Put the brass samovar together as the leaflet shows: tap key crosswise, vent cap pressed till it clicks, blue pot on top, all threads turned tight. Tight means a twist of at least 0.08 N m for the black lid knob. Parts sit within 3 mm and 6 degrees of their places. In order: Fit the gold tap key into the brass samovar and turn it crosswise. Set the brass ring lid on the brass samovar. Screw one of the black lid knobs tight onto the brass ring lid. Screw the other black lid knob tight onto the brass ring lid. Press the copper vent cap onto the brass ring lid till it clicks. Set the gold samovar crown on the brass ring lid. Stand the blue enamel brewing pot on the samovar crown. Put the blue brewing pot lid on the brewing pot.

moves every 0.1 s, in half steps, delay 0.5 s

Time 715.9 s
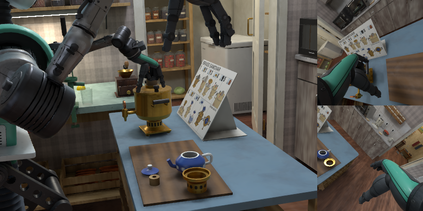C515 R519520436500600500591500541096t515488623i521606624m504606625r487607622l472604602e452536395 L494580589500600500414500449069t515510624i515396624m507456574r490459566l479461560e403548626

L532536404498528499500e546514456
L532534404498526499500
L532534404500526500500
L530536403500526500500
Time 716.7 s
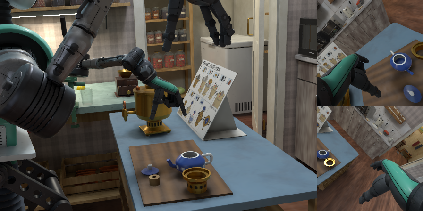C515 R519520436500600500591500541096t515488623i521606624m504606625r487607622l472604602e452536395 L507594551499600500401499484069t515510624i515396624m507456574r490459566l479461560e425556607

L529534409498526499500e527508426
L525530418498522499500e524504433
L521526434498518499500e522492446
L516518452499512497500e518484462
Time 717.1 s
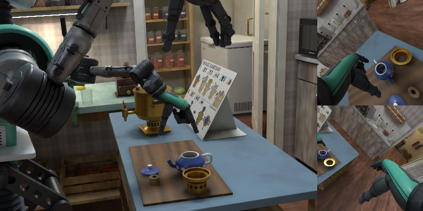C515 R519520436500600500591500541096t515488623i521606624m504606625r487607622l472604602e452536395 L514602530500600500400500503069t515510624i515396624m507456574r490459566l479461560e433558594

L510508472499508497500
L504502488
L501500498
hold
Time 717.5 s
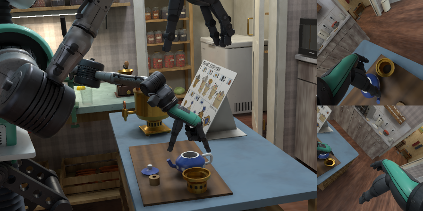C515 R519520436500600500591500541096t515488623i521606624m504606625r487607622l472604602e452537395 L520609511499600500402499521069t515510624i515396624m507456574r490459566l479461560e439558579

hold
hold
hold
Li501500500m500500503
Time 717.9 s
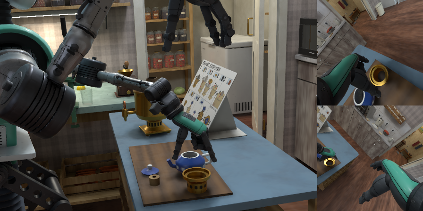C515 R519520436500600500591500541096t515488623i521606624m504606625r487607622l472604602e452536395 L522611506500600500404500526069t515510624i515396624m507456574r490459566l479461560e440556576

Lt500501500i504499500m499498518
L500500500i506498500m498479540
Lt500501500i507498500m499456544
Lt500501500m501446531
hold
Lm501477501
hold
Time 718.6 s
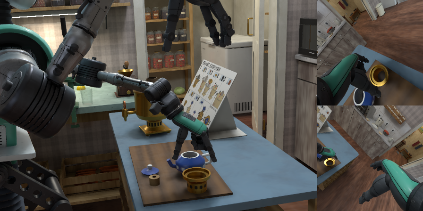C515 R519520436500600500591500541096t515488623i521606624m504606625r487607622l472604602e452536395 L522611506500600500403500526070t515511623i518396624m506456586r490459566l479461560e440557576

hold
L499514497t500499501i500502501m500501500
L501528494m500501500
L501538494
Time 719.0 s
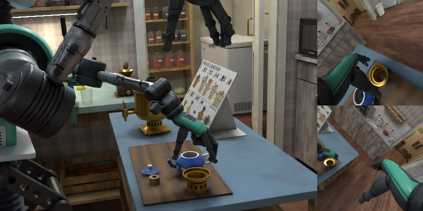C515 R519520436500600500591500541096t515488623i521606624m504606625r487607622l472604602e452536395 L522611506500600500403500526096t515512623i523394624m506401626r490459566l479461560e440557576

L500538496502500501500
L499536497
L499526497
L500516500
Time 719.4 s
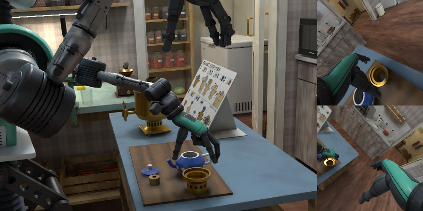C515 R519520436500600500591500541096t515488623i521606624m504606625r487607622l472604602e452536395 L522613505500600500404500526096t515512623i523395625m506395625r490459566l479461560e440558575

hold
hold
hold
Lt500493501i500506500m500505500
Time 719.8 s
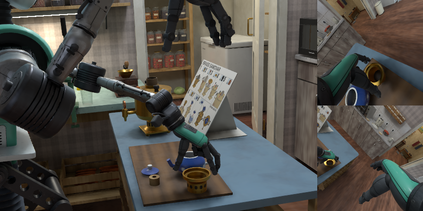C515 R519520436500600500591500541096t515488623i521606624m504606625r487607622l472604602e452536395 L523621505500600500404499526096t515511623i523396625m506395625r490459566l479461560e440561572

hold
Li500505500m500505500
Li501505500m500505500
Li500506500m500505500
Lt500502499i500506500m500505500
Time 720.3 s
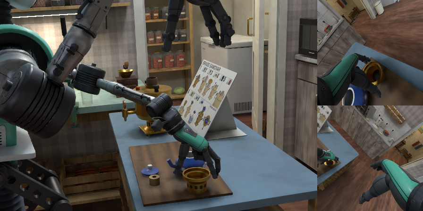C515 R519520436500600500591500541096t515488623i521606624m504606625r487607622l472604602e452536395 L523622504500600500404500526094t515508624i523400625m506398625r490459566l479461560e439561572

Lt500506499i500499500m500505500
Lm500505500
Lm500505500
Lm500505500
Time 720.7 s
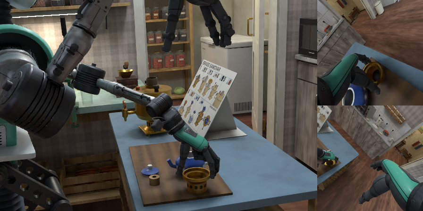C515 R519520436500600500591500541096t515488623i521606624m504606625r487607622l472604602e452536395 L523622504500600500404500526083t515502625i524406625m506403625r490459566l479461560e439561572

Lm500505500
Lm500505500
Lm500505500
Lt500496501i500503500m500501500
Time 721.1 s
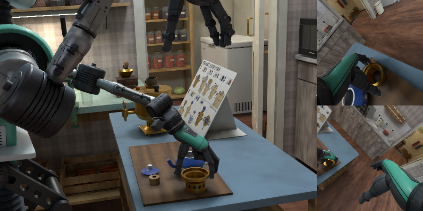C515 R519520436500600500591500541096t515488623i521606624m504606625r487607622l472604602e452536395 L523622504500600500404500526086t515508624i524405625m506409625r490459566l479461560e439561572

Lt500489503i500506501m500503500r500500498l500499498
Lt500483503i500508501m500505499r500500497l501500497
Lt500485503m500507499l501500497
Lt500488502i500504500m500509499r500500497l501499497
Lm500510499r500500497l501500497
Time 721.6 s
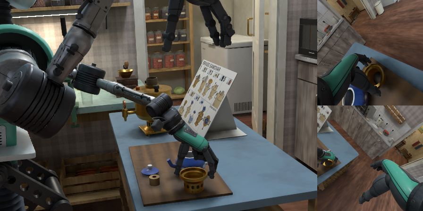C515 R519520436500600500591500541096t515488623i521606624m504606625r487607622l472604602e452536395 L523622504500600500404500526084t515509624i524405625m506414625r490459566l479461560e439561572

Ll500500498
Lr500500497l500500498
hold
Lr500499497l500499498
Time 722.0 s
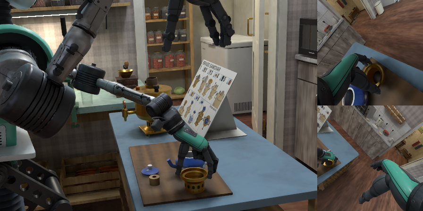C515 R519520436500600500591500541096t515488623i521606624m504606625r487607622l472604602e452536395 L523622504500600500404500526077t515504625i524411626m506412626r490460563l479461557e439561572

L499500502
hold
Lr500499498l500499499
L500502500
hold
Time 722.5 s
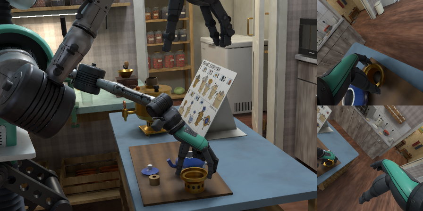C515 R519520436500600500591500541096t515488623i521606624m504606625r487607622l472604602e452536395 L523622504500600500404500526077t515504625i524412626m506413626r490459558l479460553e440561571

L500498500t499488501r499498499l500499499
L500480500
L499458502
L498432508e508470524
L497416519e507462533
L493410539498498499500e501462550
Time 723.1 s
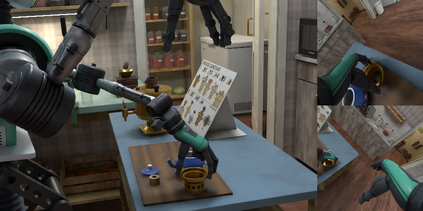C515 R519520436500600500591500541096t515488623i521606624m504606625r487607622l472604602e452536395 L523622505499600501404499526077t515504625i524412626m506413626r490457556l478458551e439561572

L488416562
L483434584500496500500
L480452598502494501500
L478462603501494503500
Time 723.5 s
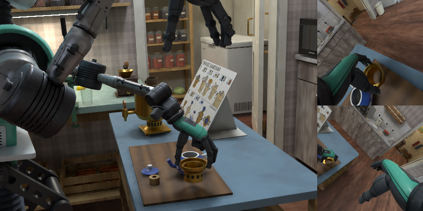C515 R519520436500600500591500541096t515488623i521606624m504606625r487607622l472604602e453536395 L522610506500600500403500526077t515504625i524412626m506413626r489457556l478458551e441556576

L478462606499496502500e460482581
L477464605500496500500e456480576
L477462605500494500500e452482570
L477464605501494503500e451484563
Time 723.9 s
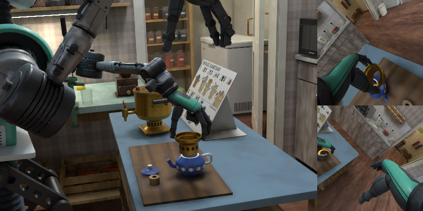C515 R519520436500600500591500541096t515488623i521606624m504606625r487607622l472604602e452536395 L519596522501600500403500523077t515504625i524412626m506413626r489457556l478458551e437551592

L478464606501494503500e450484557
L479464604500494500500e447484554
L479462604500494500500e445482548
L476464602e446482544
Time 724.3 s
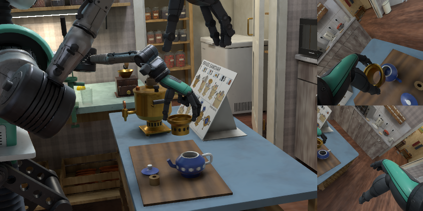C515 R519520436500600500591500541096t515488623i521606624m504606625r487607622l472604602e452536395 L514588544501600500402501519077t515504625i524412626m506413626r489457556l478458551e427548608

L478462603500496500500
L478466603502494501500
L478464603502494501500
L478464603499494502500
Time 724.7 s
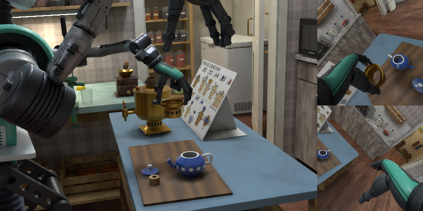C515 R519520436500600500591500541096t515488623i521606624m504606625r487607622l472604602e452536395 L509580569500600500401500515077t515504625i524412626m506413626r489457556l478458551e415544620

L478464603499494502500
L478462603500494500500e457482518
L476462602e460482515
L476464602502496501500e467482512
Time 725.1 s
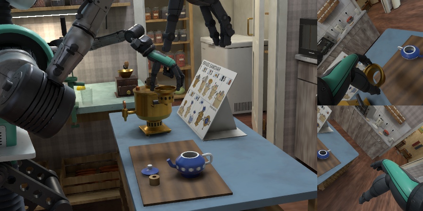C515 R519520436500600500591500541096t515488623i521606624m504606625r487607622l472604602e452536395 L504573588500600500401500512077t515504625i524412626m506413626r489457556l478458551e404541627

L477466601501494503500
L478462602500494500500
L478468602500494500500
L478484594500494500500
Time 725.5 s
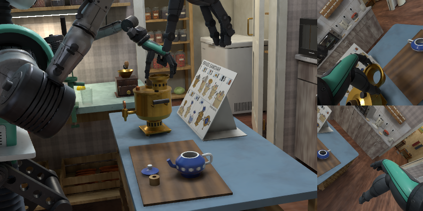C515 R519520436500600500591500541096t515488623i521606624m504606625r487607622l472604602e452536395 L500565610501600499400501508077t515504625i524412626m506413626r489457556l478458551e395538631

L481502583
L485516562502496501500
L492520541
L496514521
